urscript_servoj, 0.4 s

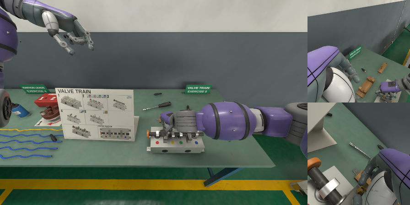R joints 86 43 -101 121 28 -65 77, 430 -61 108, 4 1 -100, 95 32 4, 9, tips 18 29 107, 19 64 108, 7 43 71, -10 40 64. L joints 90 41 -20 73 102 -110 13, 462 223 488, -41 -49 -77, -77 64 0, 25, tips 15 -19 125, 15 -75 125, 6 -43 74, -10 -40 66. Torso joints 514. Base. Head 0 42. Camera 116 0 576, 74 0 -67, 0 -100 0
servoj([1.5049, 0.7431, -1.7547, 2.1143, 0.4900, -1.1258, 1.3362]) # right
rq_move(230) # right
set_thumb([0.018, 0.029, 0.107]) # right
set_index([0.019, 0.064, 0.108]) # right
set_middle([0.007, 0.043, 0.071]) # right
set_ring([-0.010, 0.040, 0.064]) # right
servoj([1.5743, 0.7110, -0.3478, 1.2678, 1.7861, -1.9285, 0.2245]) # left
rq_move(189) # left
set_thumb([0.015, -0.019, 0.125]) # left
set_index([0.015, -0.075, 0.125]) # left
set_middle([0.006, -0.043, 0.074]) # left
set_ring([-0.010, -0.040, 0.066]) # left
set_torso([0.514])
set_base([0.000, 0.000, 0.0000])
set_head([-0.0011, 0.7388])

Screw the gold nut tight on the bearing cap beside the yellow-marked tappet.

servoj([1.7519, 0.7894, -2.0024, 1.9604, 0.9913, -0.5146, 0.5196]) # right
rq_move(229) # right
set_thumb([0.018, 0.029, 0.106]) # right
set_index([0.018, 0.064, 0.108]) # right
set_middle([0.007, 0.044, 0.074]) # right
set_ring([-0.010, 0.040, 0.066]) # right
servoj([1.5772, 0.7113, -0.3474, 1.2687, 1.7867, -1.9299, 0.2257]) # left
set_middle([0.006, -0.043, 0.075]) # left
set_head([-0.0022, 0.7375])
